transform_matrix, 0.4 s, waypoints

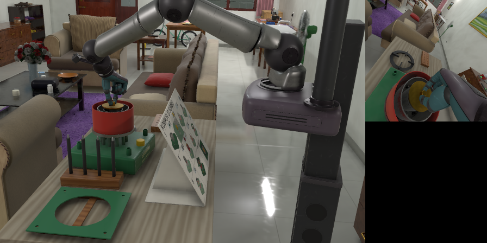R 661 -38 234, -1 -1 -100, -11 -99 1, 3, tips 17 33 124, 16 59 126, 6 45 63, -10 43 56, -22 42 51. Base. Camera -3 1185 666, 28 -89 -35, -95 -31 3
matrix: 0.994 -0.110 -0.012 0.661 -0.110 -0.994 -0.006 -0.038 -0.011 0.007 -1.000 0.234; gripper: 0.003; thumb: 0.017 0.033 0.124; index: 0.016 0.059 0.126; middle: 0.006 0.045 0.063; ring: -0.010 0.043 0.056; little: -0.022 0.042 0.051
base: 0.000 0.000 0.000

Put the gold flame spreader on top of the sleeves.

matrix: 0.994 -0.109 -0.021 0.660 -0.110 -0.993 -0.049 -0.034 -0.015 0.051 -0.999 0.226; gripper: 0.000; thumb: 0.017 0.044 0.121; index: 0.018 0.048 0.122; ring: -0.010 0.044 0.055; little: -0.021 0.042 0.052
